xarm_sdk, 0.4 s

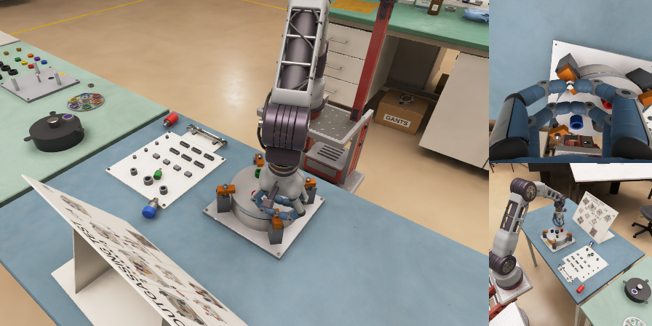R 804 238 88, -13 -3 -99, 23 -97 0, 8, tips 19 -12 130, 18 12 130, -18 6 130, -18 -6 130. Base. Camera 1277 475 665, -62 -45 -64, -60 80 2
arm.set_servo_cartesian([804.1, 237.7, 87.8, -179.9, 7.5, 13.4])
arm.set_gripper_position(52)
arm.move_thumb(19.0, -11.7, 130.1)
arm.move_index(18.4, 12.1, 130.4)
arm.move_middle(-18.4, 5.6, 129.7)
arm.move_ring(-18.4, -6.0, 129.6)
base.move(0.0, 0.0, 0.0)

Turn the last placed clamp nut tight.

arm.set_servo_cartesian([807.7, 254.5, 87.2, -179.8, 7.7, -37.8])
arm.set_gripper_position(0)
arm.move_thumb(18.9, -6.1, 127.0)
arm.move_index(18.4, 2.7, 125.9)
arm.move_middle(-18.4, -2.8, 124.9)
arm.move_ring(-18.4, 2.4, 124.9)
